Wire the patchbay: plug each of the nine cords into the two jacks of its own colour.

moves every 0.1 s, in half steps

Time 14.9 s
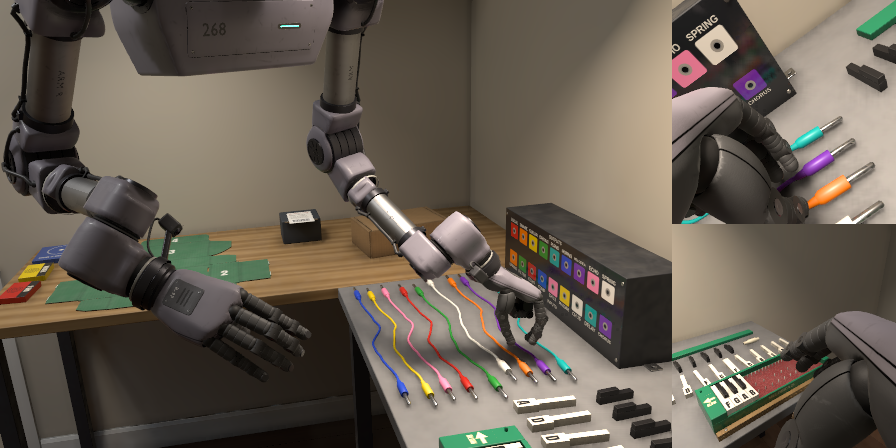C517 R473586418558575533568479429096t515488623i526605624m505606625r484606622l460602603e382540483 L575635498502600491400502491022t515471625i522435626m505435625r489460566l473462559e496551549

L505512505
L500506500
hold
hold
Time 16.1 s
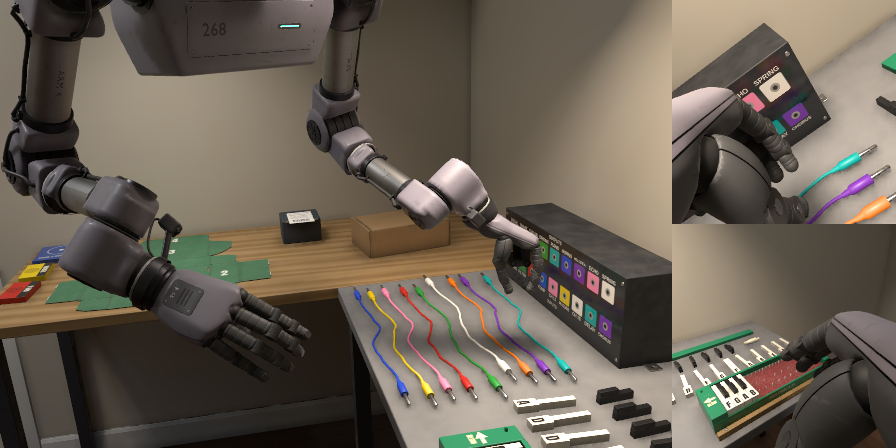C517 R473586418558575533568479429096t515488623i526605624m505606625r484606622l460602603e382540483 L576612504503600491400502490022t515471625i522435626m505435625r489460566l473462559e495543564

L498474521
L500494512
hold
hold
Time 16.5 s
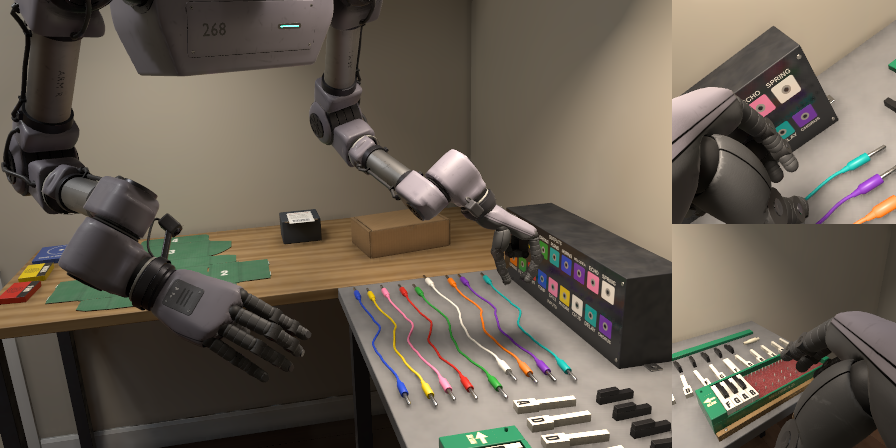C517 R473586418558575533568479429096t515488623i526605624m505606625r484606622l460602603e382540483 L575609507503600492400502490022t515471625i522435626m505435625r489460566l473462559e497540568

hold
L499508496
L498518490
L498540480
L501560473500498500500
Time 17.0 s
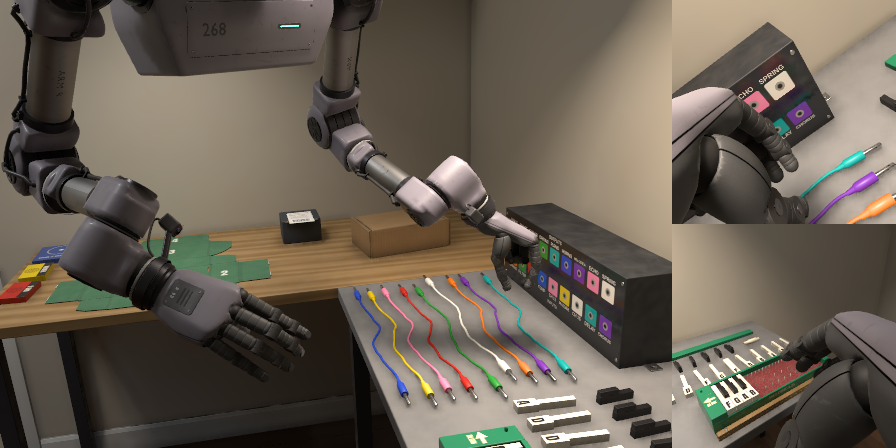C517 R473586418558575533568479429096t515488623i526605624m505606625r484606622l460602603e382540483 L575613505503600492400502490022t515471625i522435626m505435625r489460566l473462559e495543564

L500576469500496500500
L501580473500494500500
L498572482
L500562488
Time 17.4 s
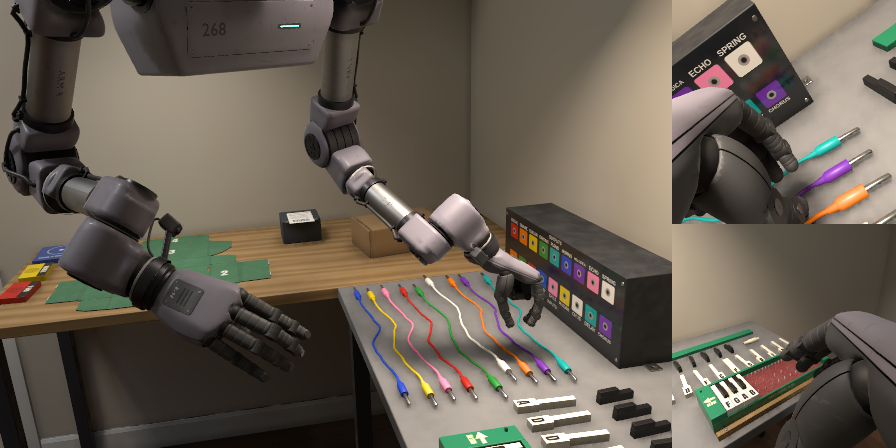C517 R473586418558575533568479429096t515488623i526605624m505606625r484606622l460602603e382540483 L575627500503600492401502487022t515471625i522435626m505435625r489460566l473462559e494549552

L499542494500498500500
L500524498
hold
hold
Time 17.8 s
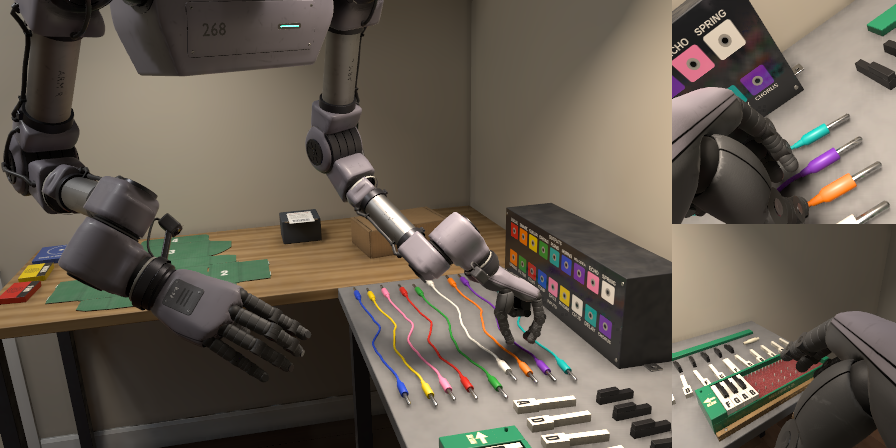C517 R473586418558575533568479429096t515488623i526605624m505606625r484606622l460602603e382540483 L575635499503600492401502487022t515471625i522435626m505435625r489460566l473462559e495551549

hold
L501508496t500498500i500502500m500501500
L500518490
L499526484
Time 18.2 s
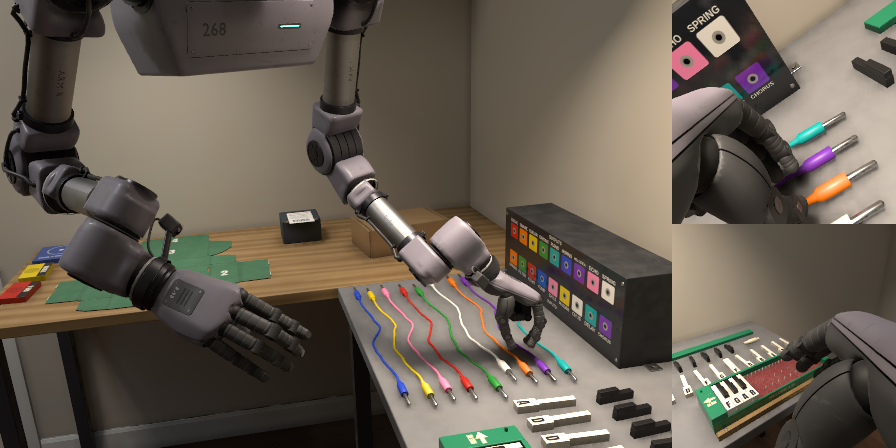C517 R473586418558575533568479429096t515488623i526605624m505606625r484606622l460602603e382540483 L575636498503600492401502486019t515470625i522436626m505436625r489460566l473462559e495552547

L498532482m500501500
L499532486
L500528492
L500524498
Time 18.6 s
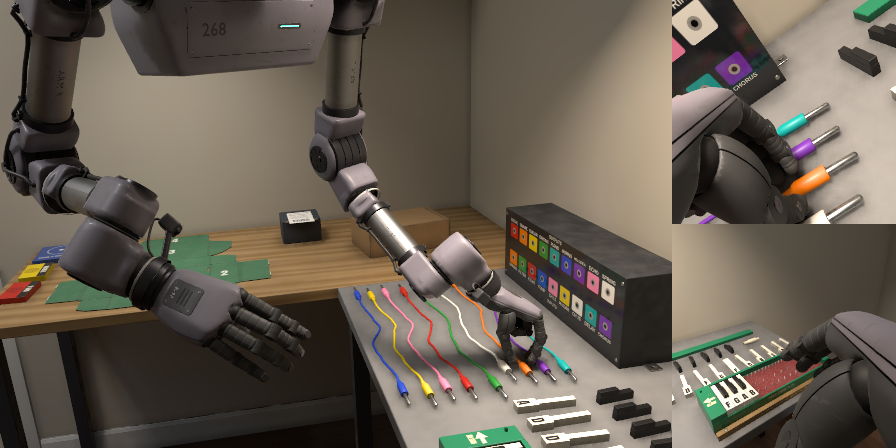C517 R473586418558575533568479429096t515488623i526605624m505606625r484606622l460602603e382540483 L575643495503600492401502487018t515470625i522437626m505437625r489460566l473462559e497554542

L500522500
L500518500
L500512500
hold
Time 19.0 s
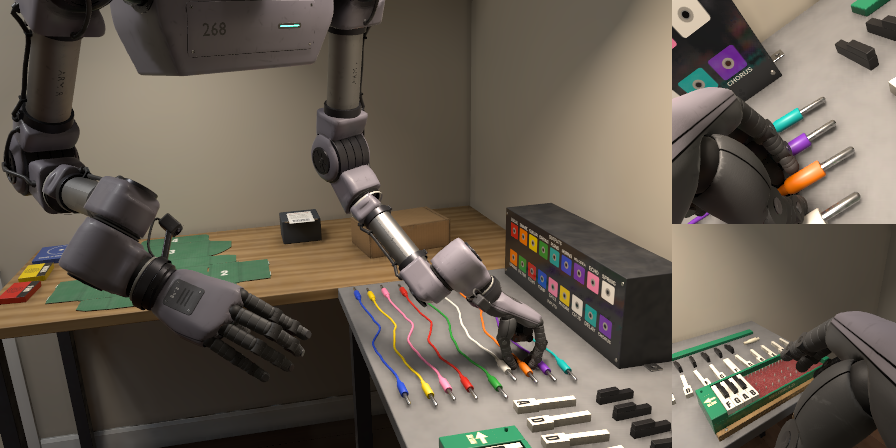C517 R473586418558575533568479429096t515488623i526605624m505606625r484606622l460602603e382540483 L575646495503600492401502487018t515470625i522437626m505437625r489460566l473462559e498554541

L498510500
hold
hold
L498508500m500499501
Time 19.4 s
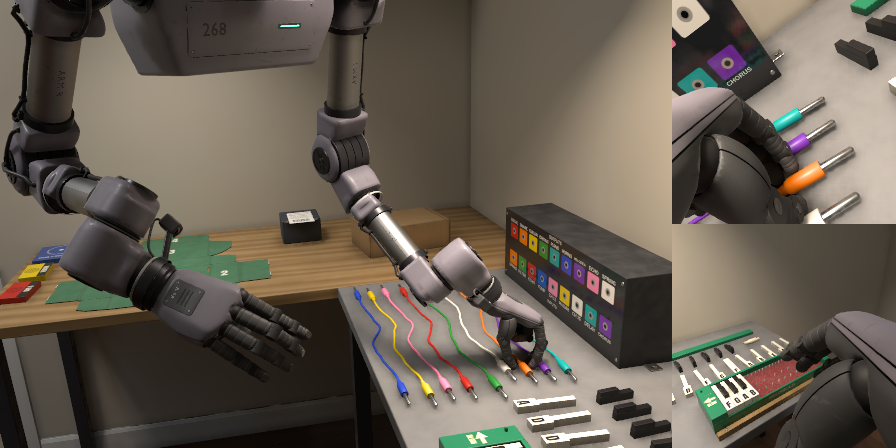C517 R473586418558575533568479429096t515488623i526605624m505606625r484606622l460602603e382540483 L575646495503600492401502487018t515470625i522437626m505437625r489460566l473462559e498554541

L498504500t500497500i500503500m500501501
Lt500494500i499507500m500504501
Lm500505500
Lt500494500i499507500m500505500
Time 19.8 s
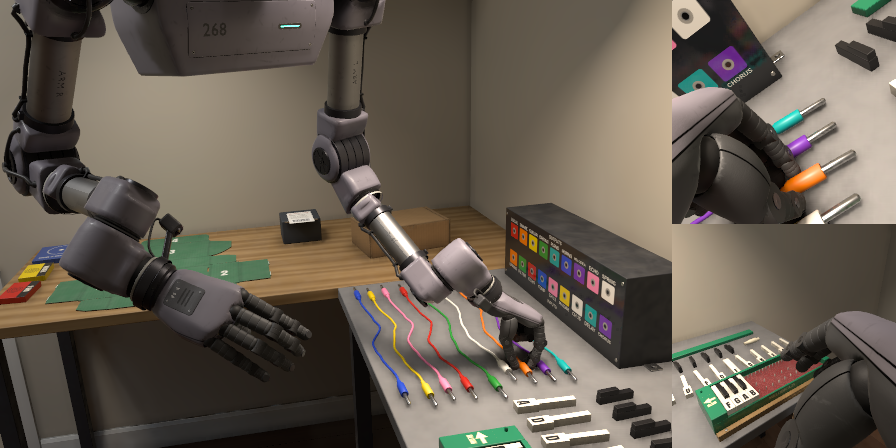C517 R473586418558575533568479429096t515488623i526605624m505606625r484606622l460602603e382540483 L576645495503600492401502487011t515467625i521441626m505441625r489460566l473462559e498555541

Lt500499499i500502499m500505500
Lm500505500
Lt501491497i499509497m500503498r500500499
Lt503476492i499515496m500507496r500500497l500500498
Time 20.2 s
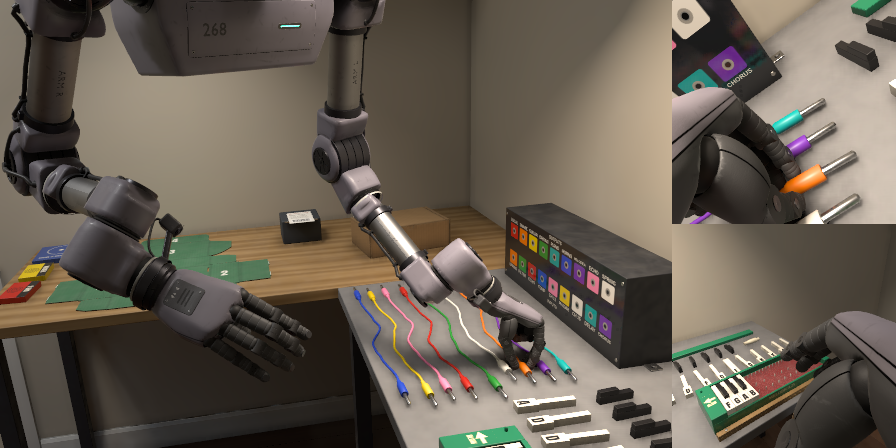C517 R473586418558575533568479429096t515488623i526605624m505606625r484606622l460602603e382540483 L576646495503600492401502487008t514467624i521443626m505444625r489460566l473462559e498554541

Lt505464484i498520493m500512493
Lt506462481i498522490m500515492r500500497l500500497
Li498523490r500500497
Lr500500497l500500498
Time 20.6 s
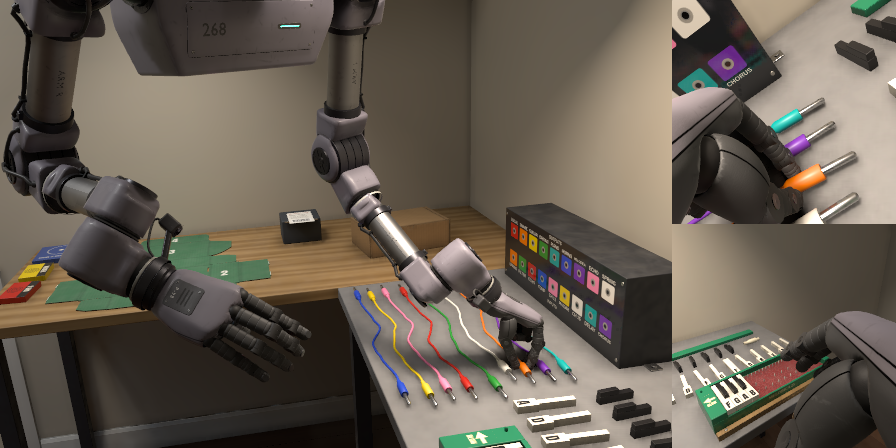C517 R473586418558575533568479429096t515488623i526605624m505606625r484606622l460602603e382540483 L575646495503600492401502486006t514464624i521443627m505444625r489460562l473462556e498554541

Lr500500497l500500498
hold
Li498524489m500516491r500499497l500500498
L498504502
L498496502t506463482r500499498l500499498
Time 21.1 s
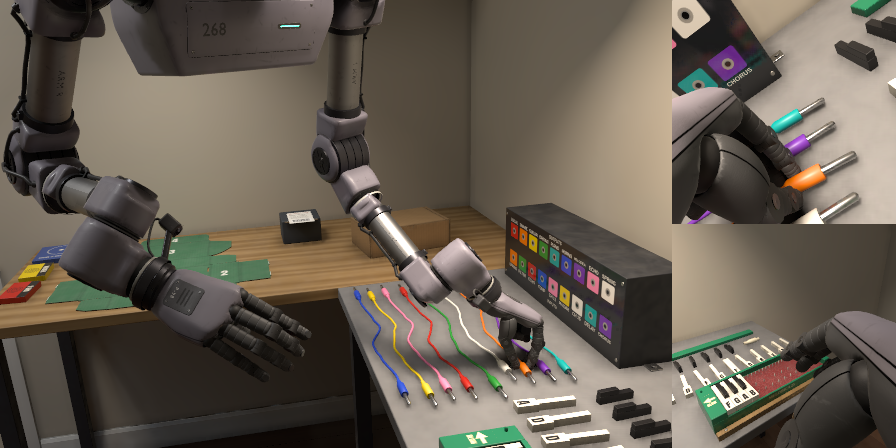C517 R473586418558575533568479429096t515488623i526605624m505606625r484606622l460602603e382540483 L575646495503600492401502486006t514464624i521442627m505444625r488459558l473462554e498554541

L498488502
L499470504r500499498l500499498
L500454508500498500500
L499442527500490500500
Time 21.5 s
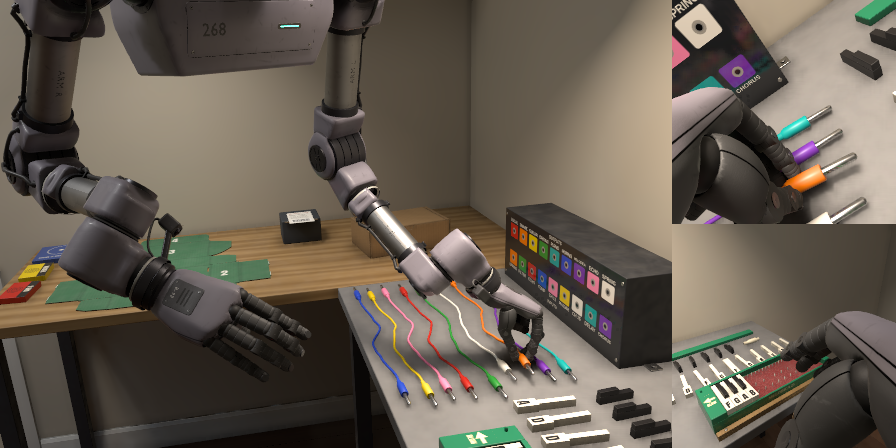C517 R473586418558575533568479429096t515488623i526605624m505606625r484606622l460602603e382540483 L575640496503600492401502486006t514464624i521443627m505444625r488458556l473461552e496553544

L499438549500480500500r500499500l500499499
L497442578500466500500
L497450596500450500500
L495462611500438502500
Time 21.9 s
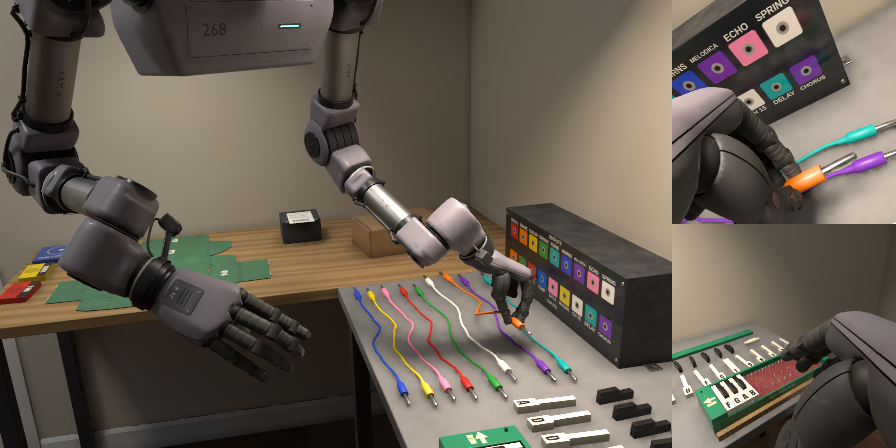C517 R473586418558575533568479429096t515488623i526605624m505606625r484606622l460602603e382540483 L575628511505600492407502463006t513464624i521443627m505444625r488457556l472460551e494548556

L496472615500434502500
L495478621500432500500
L496484623500430500500
L497492621500432500500
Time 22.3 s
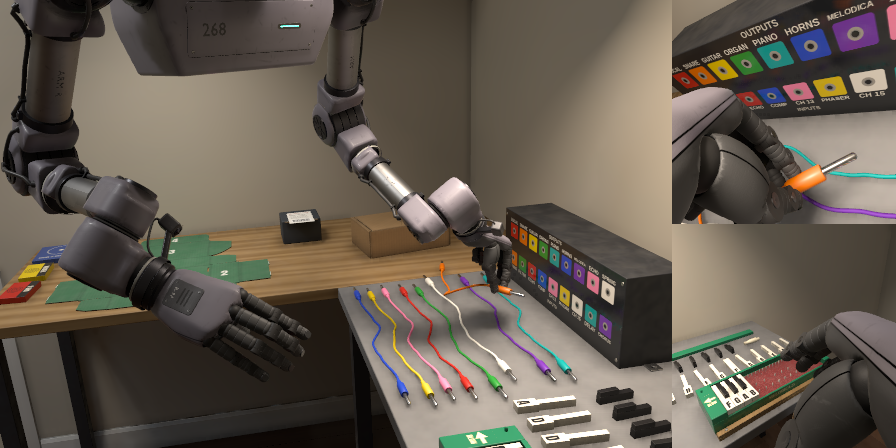C517 R473586418558575533568479429096t515488623i526605624m505606625r484606622l460602603e382540483 L573623535507600494435500424006t513464624i521443627m505444625r488457556l472460551e500540569

L500494622502430502500
L500500622502432502500
L500502622500432502500
L502508624500434500500
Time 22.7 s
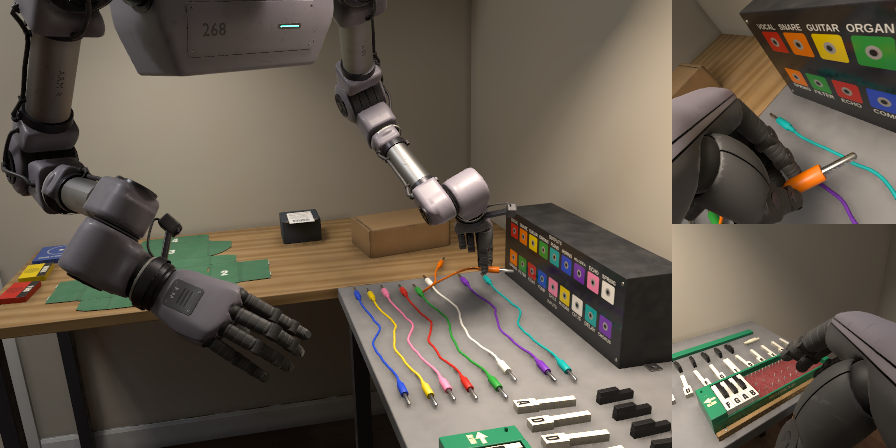C517 R473586418558575533568479429096t515488623i526605624m505606625r484606622l460602603e382540483 L573623560509600498478500402006t513464624i521443627m505444625r488457556l472460551e513529581

L504510622502438500500
L504518613502452502500
L506522601500468502500
L510528582500484500500
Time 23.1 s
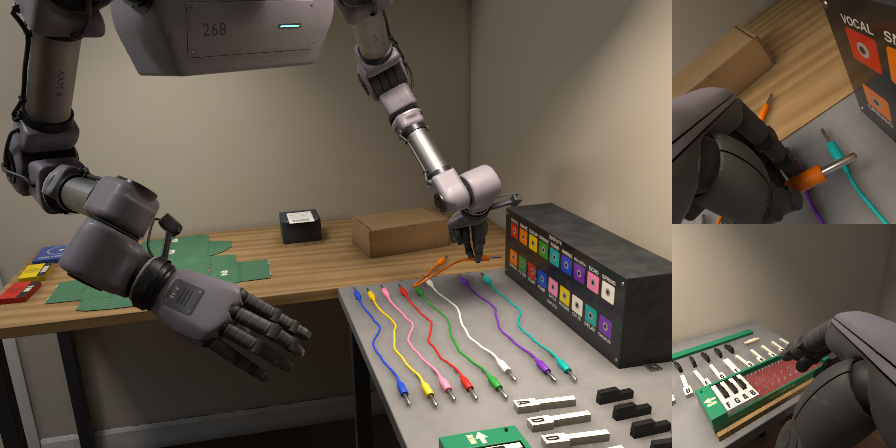C517 R473586418558575533568479429096t515488623i526605624m505606625r484606622l460602603e382540483 L574626584509600501514500401006t513464624i521443627m505444625r488457556l472460551e524520586

L510528561
L509524533
L505516517
hold
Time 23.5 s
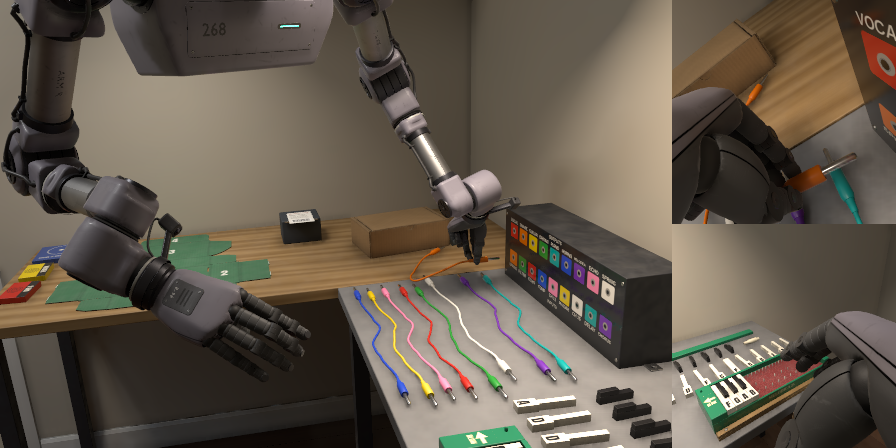C517 R473586418558575533568479429096t515488623i526605624m505606625r484606622l460602603e382540483 L576631593509600501516500401006t513464624i521443627m505444625r488457556l472460551e524522585

L500502502
hold
hold
L510500500500496502500
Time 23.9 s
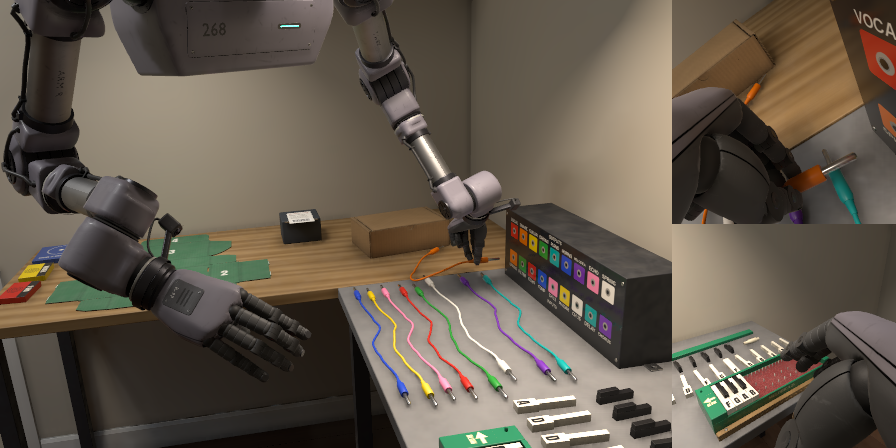C517 R473586418558575533568479429096t515488623i526605624m505606625r484606622l460602603e382540483 L576631593509600501516500401006t513464624i521443627m505444625r488457556l472460551e524522584

L520500500500492502500
L533500502498490502500
L537500503499490504500
L535500503500492502500
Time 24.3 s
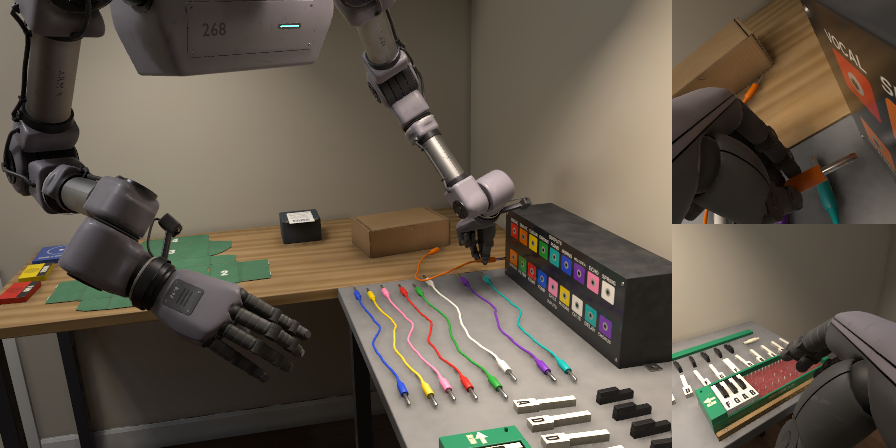C517 R473586418558575533568479429096t515488623i526605624m505606625r484606622l460602603e382540483 L580632594507600501521500402006t513464624i521443627m505444625r488457556l472460551e529524582

L531500504
L525500505500498500500
L523498504
L518498500
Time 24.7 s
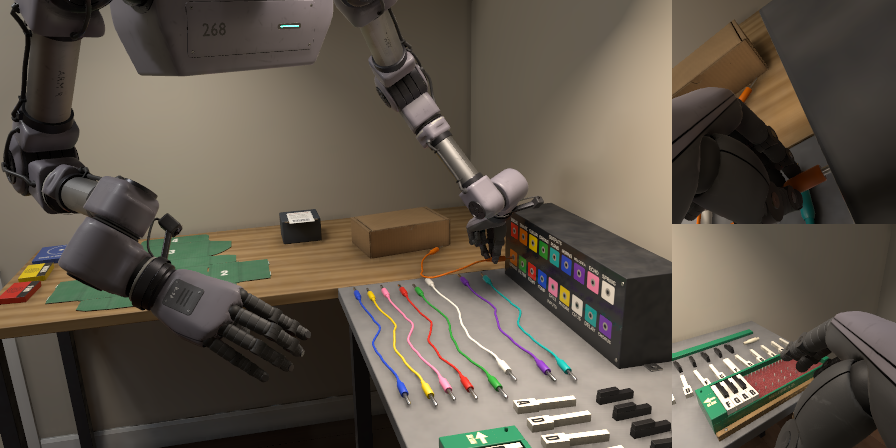C517 R473586418558575533568479429096t515488623i526605624m505606625r484606622l460602603e382540483 L587632595506600502524500403006t513464624i521443627m505444625r488457556l472460551e533526579

L513500502
hold
hold
hold
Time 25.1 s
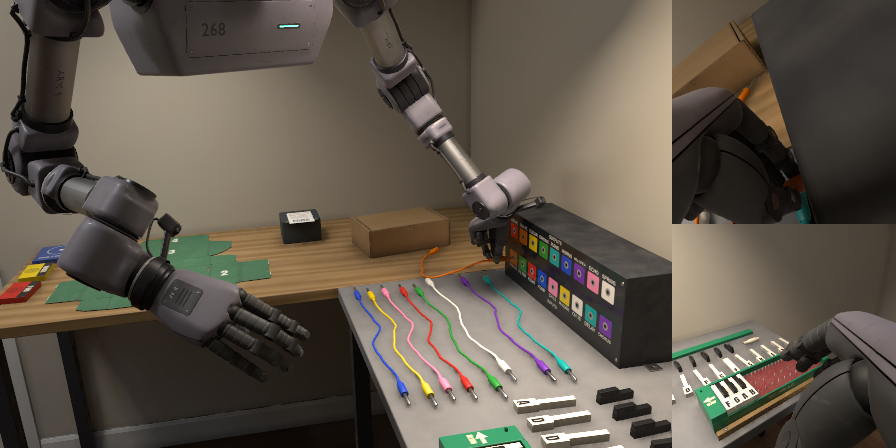C517 R473586418557575533568479429096t515488623i526605624m505606625r484606622l460602603e382540483 L588632595506600502525500403005t513464624i521443627m505444625r488457556l472460551e534526578

Lt507461480i498525489m500518491
L510498500
L512496500
L514496499t508461480i498526488m500519489
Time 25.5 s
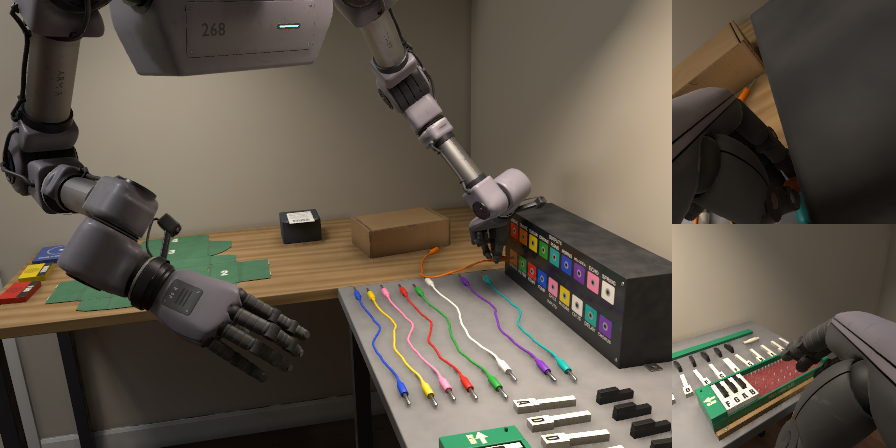C517 R473586418557575533568479429096t515488623i526605624m505606625r484606622l460602603e382540483 L588632595506600502525500403005t512463624i521442627m505443626r488457556l472460551e534526578

L516496499
L516496497
hold
L507498496
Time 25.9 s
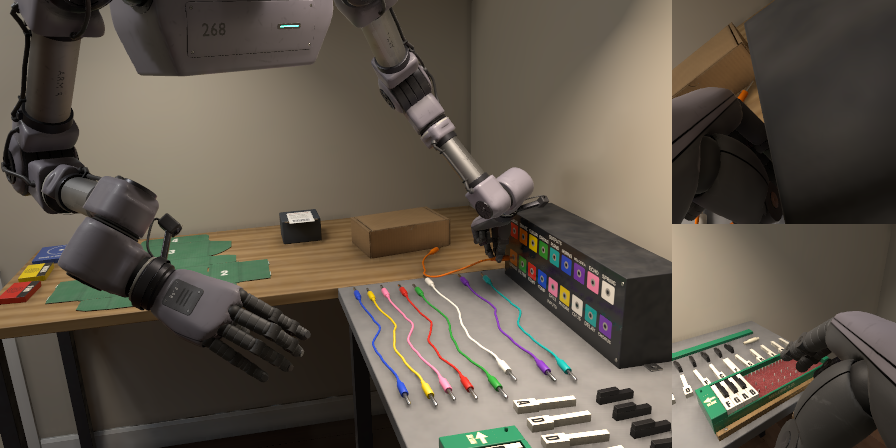C517 R473586418558575533568479429096t515488623i526605624m505606625r484606622l460602603e382540483 L589631595506600502525500403005t512463624i521442627m505444625r488457556l472460551e535526578

hold
L508498498
hold
hold
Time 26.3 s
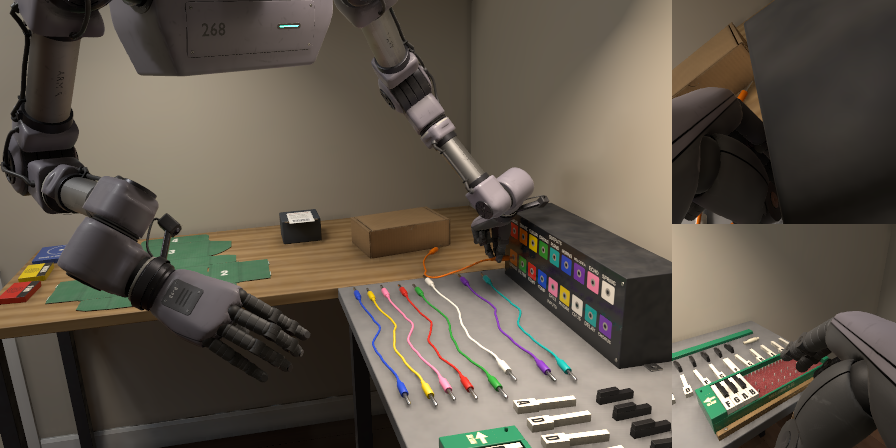C517 R473586418558575533568479429096t515488623i526605624m505606625r484606622l460602603e382540483 L589631595506600502525500403005t512463624i521442627m505444625r488457556l472460551e535526578

L504502497t509459477i498527487m500520488
L502504498t509458476i498528486m500521487
L502504498i498529486
L502502498i498526488m500521488
Lt507467484i498521491m500514492r500501502l500500502
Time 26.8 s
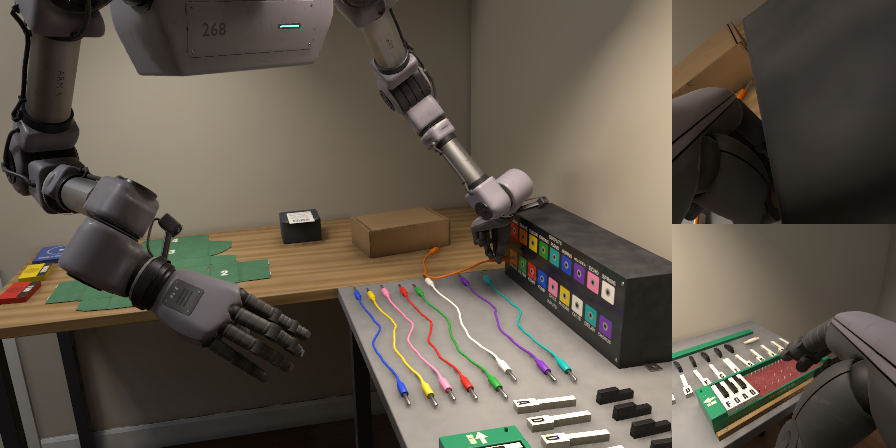C517 R473586418558575533568479429096t515488623i526605624m505606625r484606622l460602603e382540483 L589632595506600502525500403005t512463624i521443627m505444625r488457556l472460551e534527577

Lt504488495i500504497m500502497r500501505l501502505
Lt503505500i501495498m500493500r500503509l501503506
Lt502507500i501494498m500493500l501502506
Lt502508501i501495499m500494501r500501505l500500504
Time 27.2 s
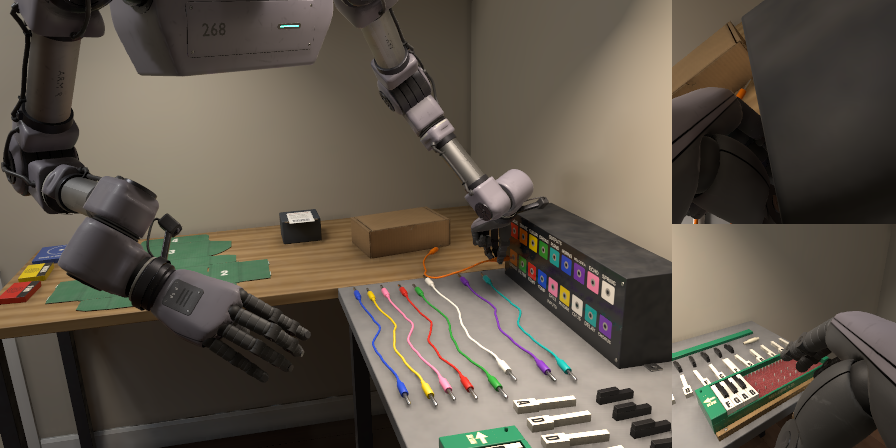C517 R473586418558575533568479429096t515488623i526605624m505606625r484606622l460602603e382540483 L590632595506600502525500403013t515466624i522438625m505438625r489460564l473463557e534527577

hold
Lt500501500i500499500m500499500
L496500501
L482502500502498498500
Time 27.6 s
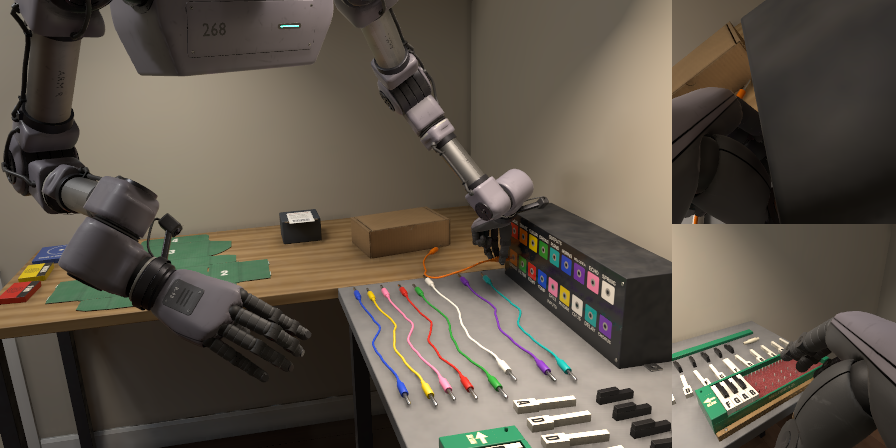C517 R473586418558575533568479429096t515488623i526605624m505606625r484606622l460602603e382540483 L590632595506600502524500403020t515471624i522435625m505435625r489460566l473462559e534527578

L469502500501496496500
L473502499
Lt500498500m500501500
L502500500t500495500i500504500m500505500
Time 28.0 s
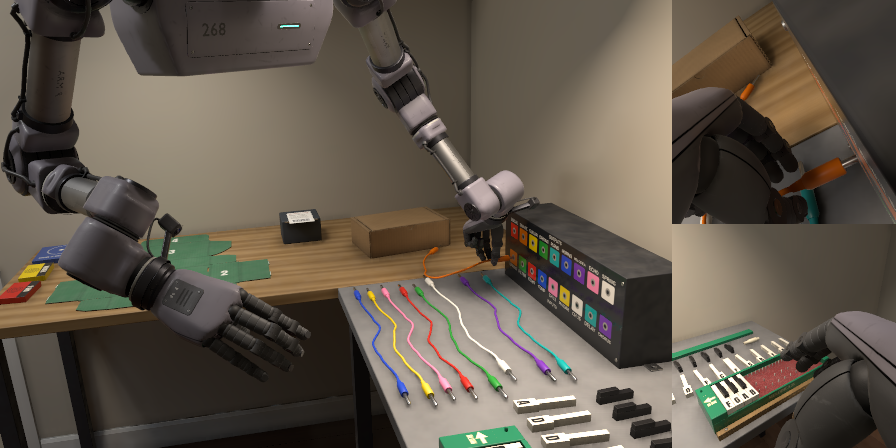C517 R473586418558575533568479429096t515488623i526605624m505606625r484606622l460602603e382540483 L585632595508600502526500404020t515470624i522435625m505436625r489460566l473462559e531526579

hold
Lt500496500m500505500
Lt500496500i500504500m500505500
Lt500496500m500505500
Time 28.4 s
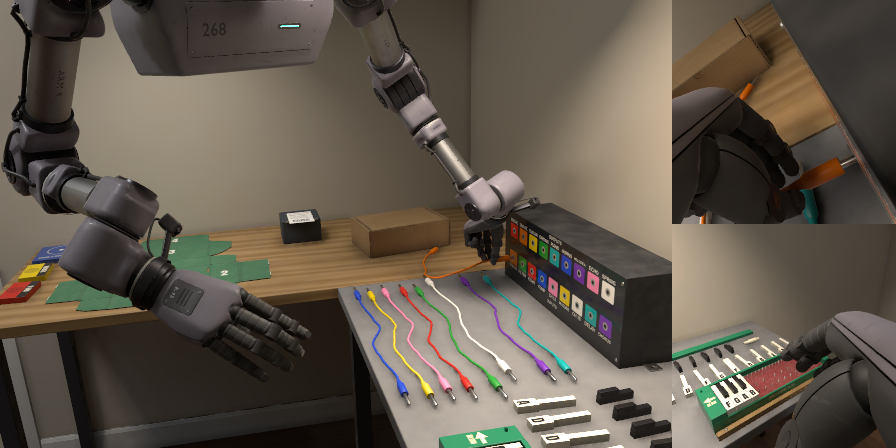C517 R473586418558575533568479429096t515488623i526605624m505606625r484606622l460602603e382540483 L585632595508600502526500403009t515465624i522440625m505442625r489460566l473462559e531526579

Lt500496500i500504500m500505500
Lt500501500i500504500m500505500
Li500504500m500506499
Li500504500m500507499
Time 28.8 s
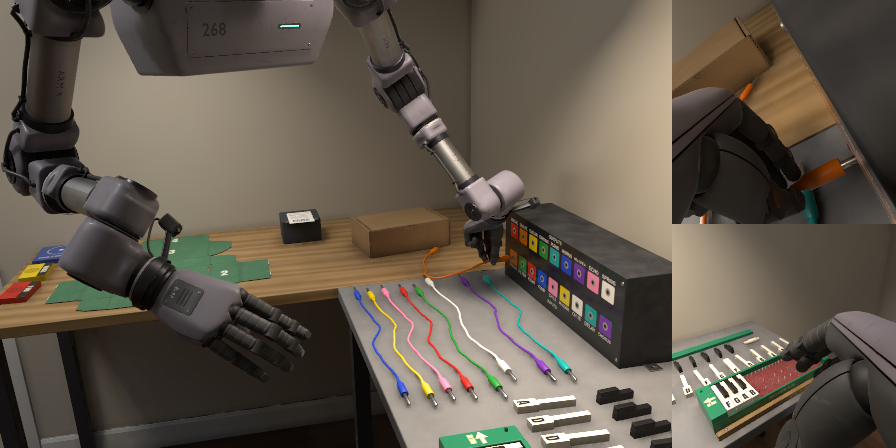C517 R473586418558575533568479429096t515488623i526605624m505606625r484606622l460602603e382540483 L585632595508600502526500403006t515466625i521445625m505446626r489460566l473462559e531526579

Li500504500m500507499
Li500505500
Li500505500m500503499
Lt500496499i500503499m500503498
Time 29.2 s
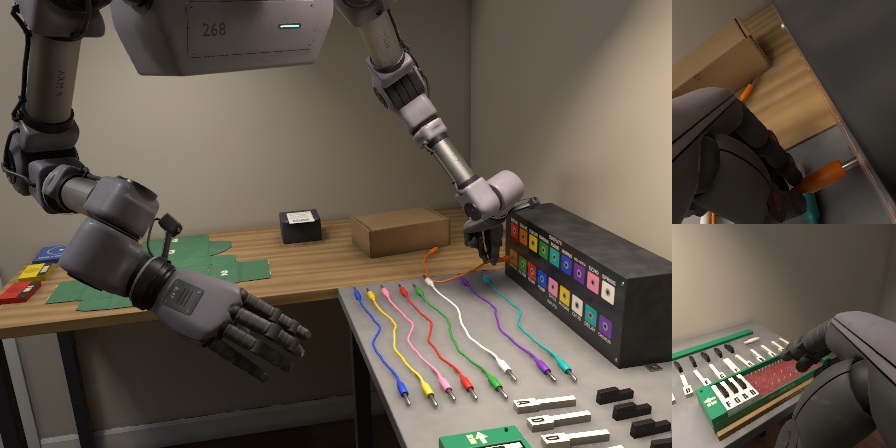C517 R473586418558575533568479429096t515488623i526605624m505606625r484606622l460602603e382540483 L585632595508600502526500403004t515468625i521448626m505449627r489460566l473462559e531526580

Lt502480493i499508496m500511494r500500499l500500499
Lt504464484i499516492m500519489r500500497l500500498
Lt506454474i498522488m500524485l500500497
Lr500500497
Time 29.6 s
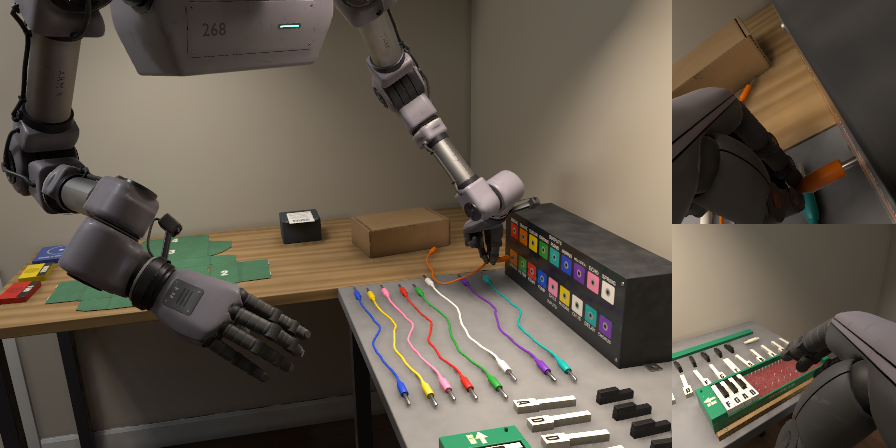C517 R473586418558575533568479429096t515488623i526605624m505606625r484606622l460602603e382540483 L585632595508600502526500403000t515465625i521450626m505452626r489460564l473462558e531526579

Lr500500497l500500498
Lt507456475m500522485l500500498
Lt506460480i498521490m500520487r500500497l500500498
Lt505465483i498519491m500517489l500499498
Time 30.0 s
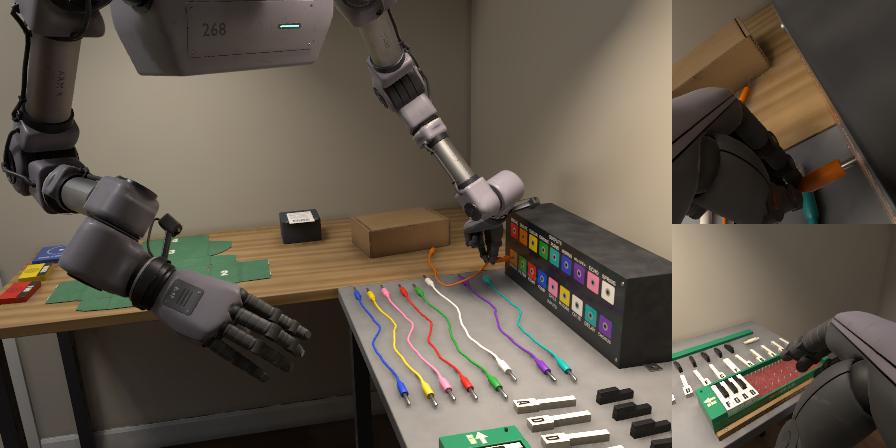C517 R473586418558575533568479429096t515488623i526605624m505606625r484606622l460602603e382540483 L585632595508600502526500403000t514464624i521449626m505452626r489460560l473462555e531526579

L508500500t505470487i499516493m500515491r500499498l500499498
L518496500t504474490i499514494m500513492
L523494502t503479493i499511496m500511494r500499500l500499500
L523494502t503478492i499512495
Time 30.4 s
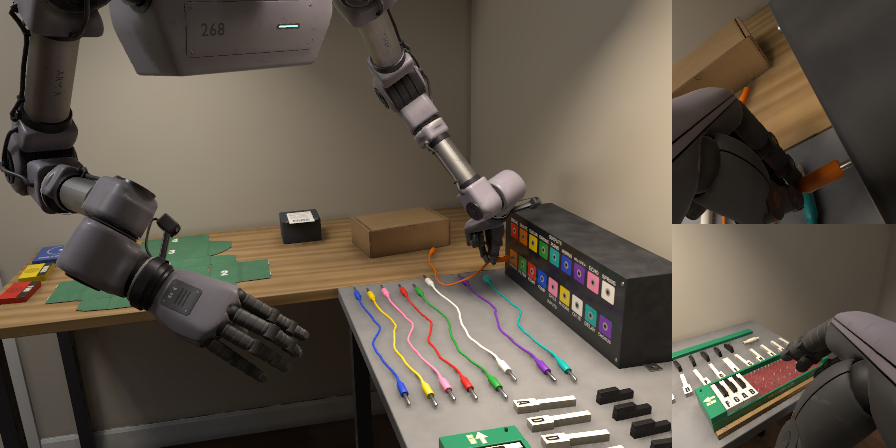C517 R472586418557575533568479429096t515488623i526605624m505606625r484606622l460602603e382540483 L586632595507600502526500404000t514464625i521449626m505451626r488459558l473461553e532526579

L524492499t503476491i499513495m500512493r500500501l500500501
L524492499
L526492499t504474490i499514494m500513492
L528494499t504473489
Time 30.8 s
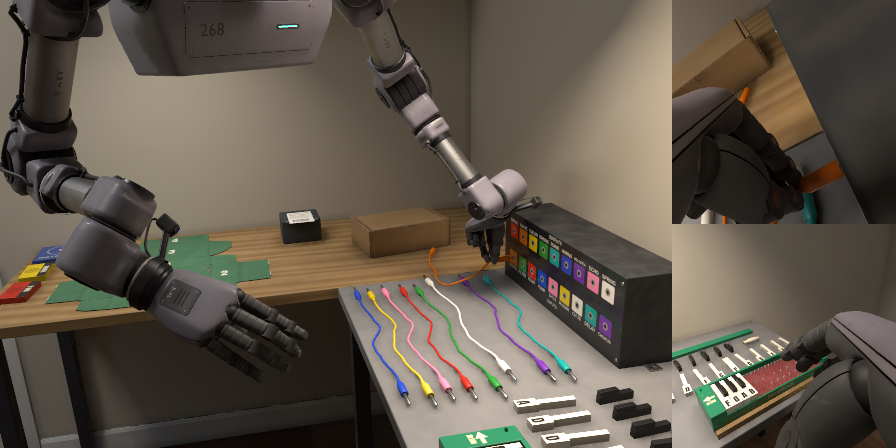C517 R472586418557575533568479429096t515488623i526605624m505606625r484606622l460602603e382540483 L586632595507600502527500404000t514464625i521449626m505451627r488459559l473461554e533526579

L530494498t504472488i499515493m500514491
L531492500t504471488i499516493
Lt505470487m500515491
L531492500
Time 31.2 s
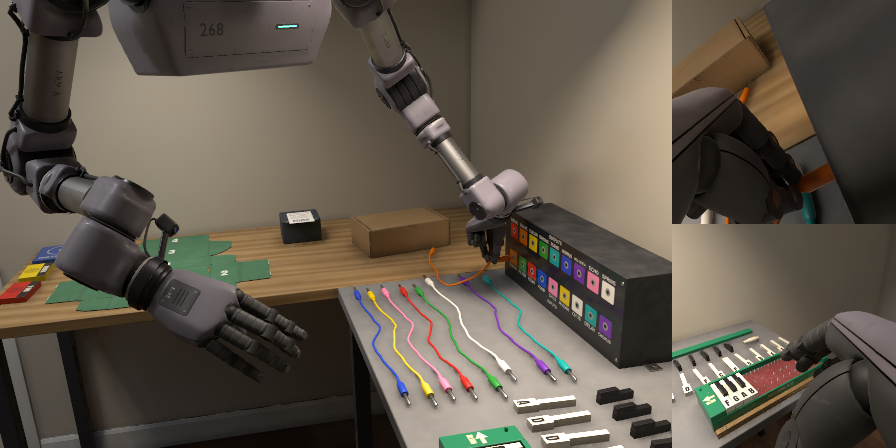C517 R472586418557575533568479429096t515488623i526605624m505606625r484606622l460602603e382540483 L586632595506600502527500404000t514464625i521448626m505452626r488459559l473461554e533526579

Lt505468486i499518492m500516490r500499499
hold
Lt505467484i498519491m500517489l500500499
Lt506466484
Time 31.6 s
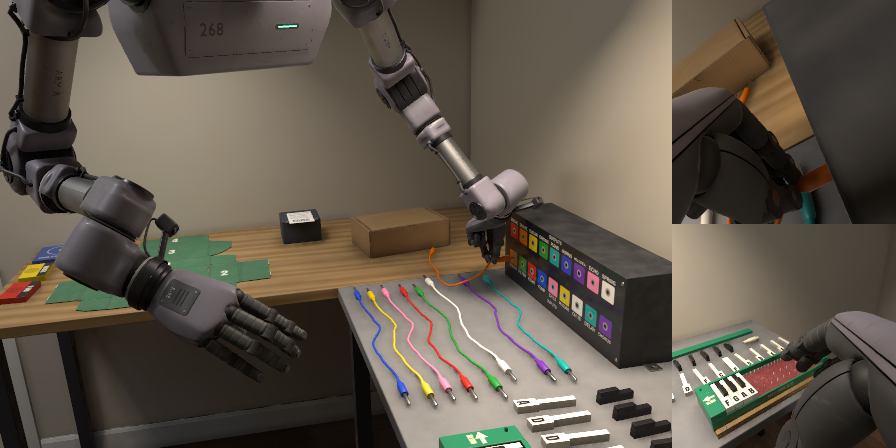C517 R472586418557575533568479429096t515488623i526605624m505606625r484606622l460602603e382540483 L586632595506600502527500404000t513463625i521448626m505451626r488458559l473461554e533526579

L531494502t506465483i498520491m500518488l500499499
L531492502t506464482i498521491r500500499
L531490502
L533488500t507462480i498522489m500519487
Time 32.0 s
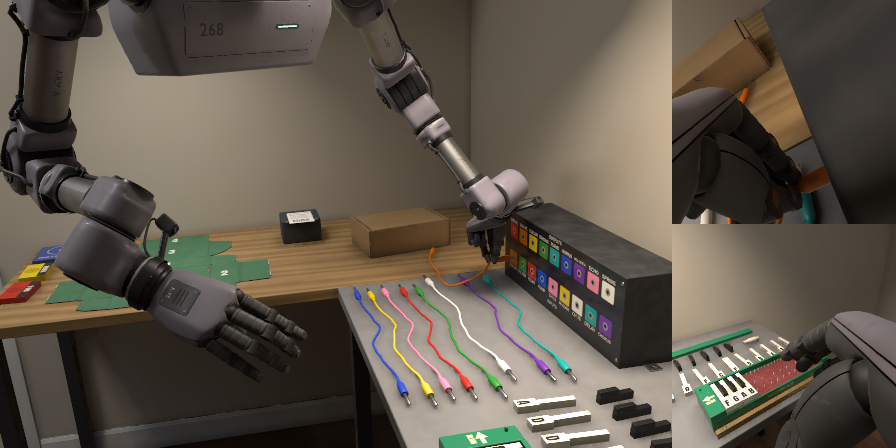C517 R472586418557575533568479429096t515488623i526605624m505606625r484606622l460602603e382540483 L586632595506600502527500404000t513463625i521449626m505452626r488458558l472460553e534526579

hold
L519494494t506464482i498520491m500518488
L521494494t505469486i499518492m500516490
L522496496t504475490i499515494m500513492
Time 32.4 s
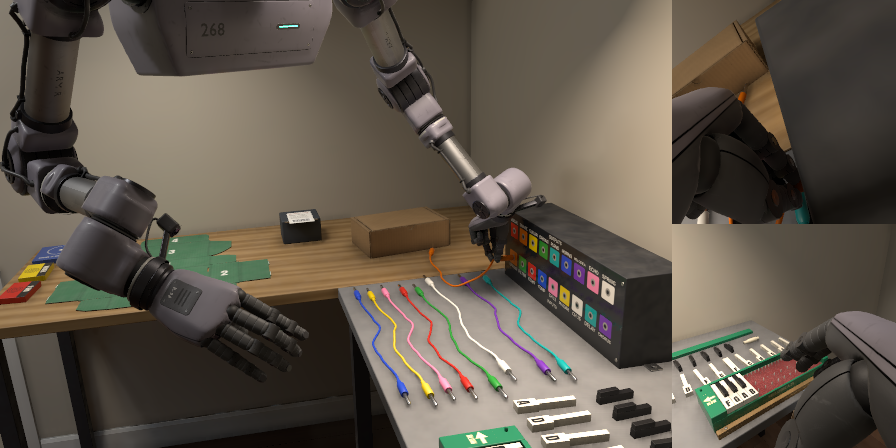C517 R473586418557575533568479429096t515488623i526605624m505606625r484606622l460602603e382540483 L588631595507600502527500404000t513463625i521448626m505451626r488458558l472460553e534526579

Lt503480493i499512495m500511494r500500501l500501501
Lt503485495i499510496m500509495r500501502
L520494498t503483494r500501503l500501502
hold
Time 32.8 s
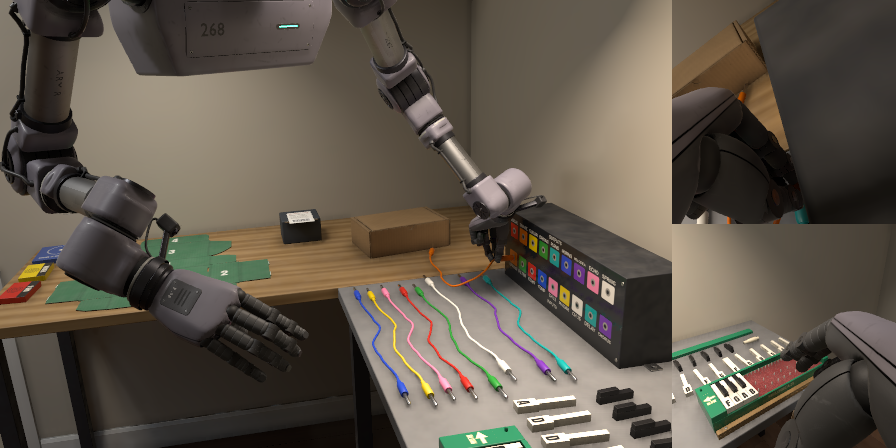C517 R472586418557575533568479429096t515488623i526605624m505606625r484606622l460602603e382540483 L588631595507600502527500404000t514464625i521448626m505450627r488459559l473461554e534526578

Lt503481493i499512496m500511494
Lt503480492i499513495
L522496498t503479492m500512493
L524496499t503478492i499514495m500513493
